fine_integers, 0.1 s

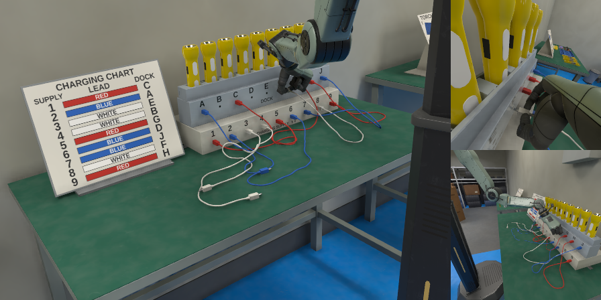R 585 -471 116, 39 -8 -92, -20 -98 0, 1, tips 23 41 128, 25 68 131, 8 55 74, -14 52 66. Base. Camera -315 828 599, 63 -67 -40, -75 -66 -7
58522,-47097,11636,30192,-3029,6342,119,2291,4081,12839,2508,6760,13083,817,5460,7416,-1355,5227,6639,0,0,0

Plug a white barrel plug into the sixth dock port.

58880,-47172,11620,30192,-3031,6328,0,2488,4909,12525,2656,5759,12496,815,5459,7451,-1356,5229,6604,-10,1,-1
